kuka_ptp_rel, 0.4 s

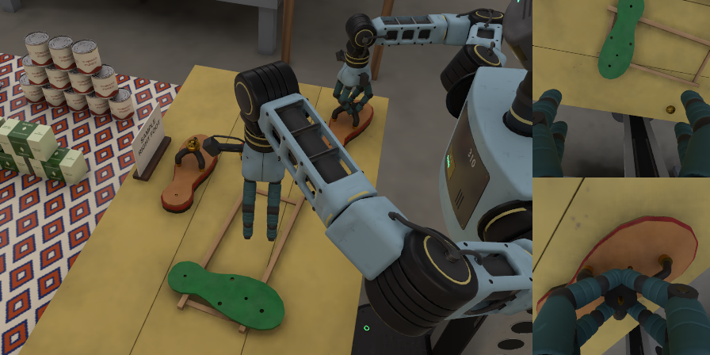R joints 111 118 -115 127 -98 91 -19, 272 -446 69, -3 6 -100, -87 -49 -1, 0, tips 19 -4 127, 19 5 127, -19 12 130, -19 -13 130. L joints 124 32 -99 88 -62 100 -35, 466 130 321, 0 0 -100, 0 -100 0, 112, tips 19 66 131, 19 -66 131, -19 -66 131, -19 66 131. Torso joints 674. Base. Camera 430 671 957, 4 -68 -73, -100 -8 2

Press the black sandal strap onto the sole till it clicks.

R: PTP_REL {A1 0.11, A2 0.49, A3 3.06, A4 1.34, A5 1.60, A6 2.68, A7 0.52}
R: SET_ring({ring_x 0.0, ring_y 1.0, ring_z -1.0})
L: PTP_REL {A1 0.16, A2 0.65, A3 0.06, A4 0.81, A5 0.03, A6 -0.08, A7 0.19}
